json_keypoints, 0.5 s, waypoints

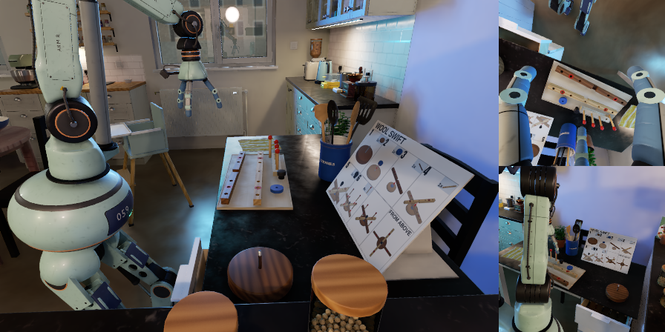R 265 222 330, 0 0 -100, 0 100 0, 142, tips 0 -82 147, 71 41 147, -71 41 147. Base. Camera 566 -710 527, -12 91 -40, 99 12 -3
{"arm": {"points": [265.3, 221.8, 450.1, 265.3, 140.8, 330.0, 265.3, 302.9, 330.1], "thumb": [0.0, -81.8, 146.7], "index": [70.7, 40.8, 146.7], "middle": [-70.7, 40.7, 146.7]}, "base": [0.0, 0.0, 0.000]}

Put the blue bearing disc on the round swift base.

{"arm": {"points": [264.9, 221.8, 450.2, 264.9, 140.7, 330.2, 265.0, 302.8, 330.2]}, "base": [89.5, 62.9, -0.002]}
